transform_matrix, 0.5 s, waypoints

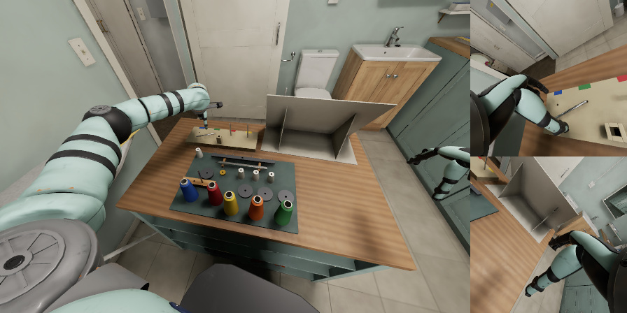R 488 -292 233, 0 0 -100, 99 15 0, 81, tips 13 -10 103, 18 89 104, 3 90 105. L 662 415 115, 0 0 -100, -72 -69 0, 46, tips 13 1 104, 13 -77 103, 5 -37 62. Base. Camera 142 30 558, 61 27 -74, 36 -93 -5
right matrix: -0.154 0.988 0.003 0.488 0.988 0.154 0.000 -0.292 0.000 0.003 -1.000 0.233; gripper: 0.081; thumb: 0.013 -0.010 0.103; index: 0.018 0.089 0.104; middle: 0.003 0.090 0.105
left matrix: 0.692 -0.721 -0.002 0.662 -0.721 -0.692 0.003 0.415 -0.004 -0.001 -1.000 0.115; gripper: 0.046; thumb: 0.013 0.001 0.104; index: 0.013 -0.077 0.103; middle: 0.005 -0.037 0.062
base: 0.000 0.000 0.000

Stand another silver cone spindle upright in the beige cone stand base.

right matrix: -0.154 0.988 0.003 0.487 0.988 0.154 0.000 -0.291 -0.001 0.003 -1.000 0.233
left matrix: 0.525 -0.851 -0.004 0.666 -0.851 -0.525 0.001 0.427 -0.003 0.003 -1.000 0.079; gripper: 0.016; thumb: 0.014 -0.019 0.090; index: 0.014 -0.057 0.092
